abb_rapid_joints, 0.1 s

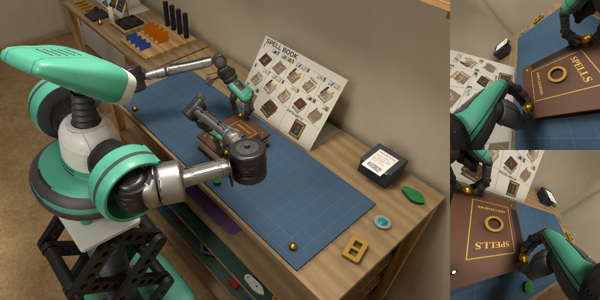R joints 101 30 -101 115 60 -100 121, 456 -73 92, -3 0 -100, 80 -60 -2, 19, tips 16 31 124, 24 64 125, 6 65 125, -10 43 56, -22 42 51. L joints 79 20 -63 57 88 -70 -43, 633 52 93, 1 2 -100, -32 95 1, 19, tips 15 -31 124, 24 -65 126, 6 -64 125, -11 -42 56, -22 -42 51. Torso joints 258. Base. Camera -193 -859 1081, 46 56 -70, 77 -63 0
T_ROB_R: MoveAbsJ [100.9,29.9,-100.9,114.9,60.3,-100.5,121.0], vmax, fine, tool0;
T_ROB_R: g_MoveTo 18.6;
T_ROB_R: Set_thumb [15.6,30.9,123.9];
T_ROB_R: Set_index [23.8,63.9,124.6];
T_ROB_R: Set_middle [5.7,65.1,125.3];
T_ROB_R: Set_ring [-10.4,42.5,56.2];
T_ROB_R: Set_little [-22.1,42.2,51.2];
T_ROB_L: MoveAbsJ [79.1,20.0,-62.7,56.5,88.0,-69.9,-43.2], vmax, fine, tool0;
T_ROB_L: g_MoveTo 18.7;
T_ROB_L: Set_thumb [15.2,-30.9,124.1];
T_ROB_L: Set_index [23.6,-65.5,125.7];
T_ROB_L: Set_middle [5.8,-63.7,124.8];
T_ROB_L: Set_ring [-10.5,-42.4,56.0];
T_ROB_L: Set_little [-22.2,-42.2,50.9];
Set_torso [258.5];
Set_base [0.0,0.0,0.0];

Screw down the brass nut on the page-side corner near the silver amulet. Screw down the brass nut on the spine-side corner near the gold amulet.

T_ROB_R: MoveAbsJ [103.4,23.9,-103.1,108.3,69.3,-106.0,135.5], vmax, fine, tool0;
T_ROB_R: g_MoveTo 4.6;
T_ROB_R: Set_thumb [15.6,31.9,123.9];
T_ROB_R: Set_index [23.8,62.9,124.6];
T_ROB_R: Set_middle [5.7,64.1,125.3];
T_ROB_R: Set_ring [-10.6,42.8,56.1];
T_ROB_R: Set_little [-21.7,42.2,51.2];
T_ROB_L: MoveAbsJ [82.5,12.5,-61.3,40.6,94.1,-79.2,-66.3], vmax, fine, tool0;
T_ROB_L: g_MoveTo 4.6;
T_ROB_L: Set_thumb [15.2,-31.9,124.1];
T_ROB_L: Set_index [23.6,-64.5,125.7];
T_ROB_L: Set_middle [5.8,-62.7,124.8];
T_ROB_L: Set_ring [-10.7,-42.6,55.9];
T_ROB_L: Set_little [-21.8,-42.2,50.7];
Set_base [-0.1,0.0,0.0];
